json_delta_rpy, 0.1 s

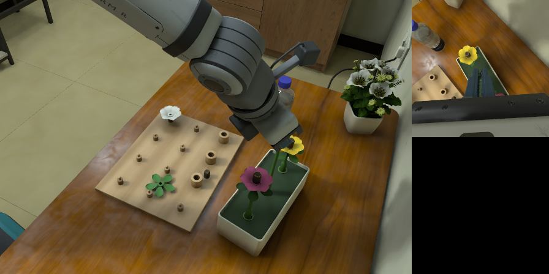R 677 443 206, 24 48 -84, 89 -45 -1, 4. Camera 803 25 631, -38 58 -72, 81 58 4

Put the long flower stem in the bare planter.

{"arm": {"position": {"x": 0.1, "y": 0.0, "z": -4.7}, "grip": 0.00}}
